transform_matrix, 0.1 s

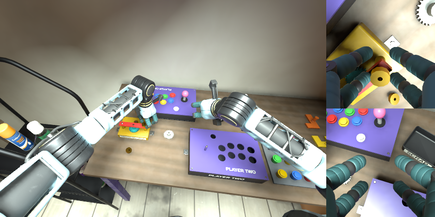R 492 -210 218, 65 4 -75, 6 -100 0, 33, tips 19 -25 131, 19 24 131, -19 24 131, -19 -24 131. L 548 12 83, 0 0 -100, -85 -53 0, 19, tips 18 18 131, 19 -17 131, -19 -20 132, -19 19 132. Base. Head -7 50. Camera 130 -11 681, 63 -8 -77, -12 -99 0
right matrix: 0.753 0.060 0.655 0.492 0.044 -0.998 0.040 -0.210 0.656 -0.001 -0.755 0.218; gripper: 0.033; thumb: 0.019 -0.025 0.131; index: 0.019 0.024 0.131; middle: -0.019 0.024 0.131; ring: -0.019 -0.024 0.131
left matrix: 0.525 -0.851 0.000 0.548 -0.851 -0.525 0.003 0.012 -0.003 -0.001 -1.000 0.083; gripper: 0.019; thumb: 0.018 0.018 0.131; index: 0.019 -0.017 0.131; middle: -0.019 -0.020 0.132; ring: -0.019 0.019 0.132
base: 0.000 0.000 0.000
head: -0.120 0.879

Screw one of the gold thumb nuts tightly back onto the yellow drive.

right matrix: 0.754 0.060 0.655 0.492 0.045 -0.998 0.040 -0.210 0.656 -0.001 -0.755 0.218; middle: -0.019 0.024 0.132
left matrix: -0.144 -0.990 0.001 0.537 -0.990 0.144 0.004 0.010 -0.004 -0.001 -1.000 0.082; thumb: 0.019 0.018 0.131; middle: -0.019 -0.016 0.132; ring: -0.019 0.016 0.132
